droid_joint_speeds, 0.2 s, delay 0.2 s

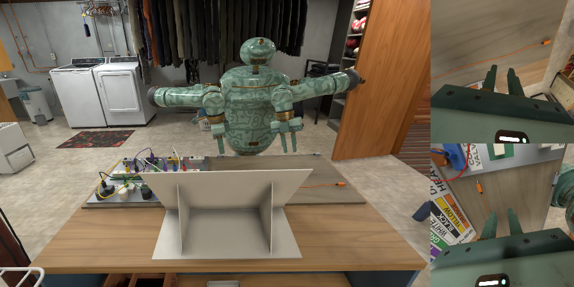R joints 115 54 -93 113 137 -105 3, 475 -219 158, -1 13 -99, -100 1 2, 24. L joints 121 16 -101 103 122 -107 88, 511 52 157, 28 15 -95, 49 83 28, 24. Torso joints 227. Base. Camera 1207 -285 537, -90 5 -43, 7 100 -3

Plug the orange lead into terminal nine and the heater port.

[0.20, -0.71, -0.61, -0.36, 0.05, -0.57, 0.56, 0.78, -0.16, -0.06, -0.24, -0.52, 0.43, -0.82, -1.06, 0.78, 0.001, 0.000, 0.000, 0.00]
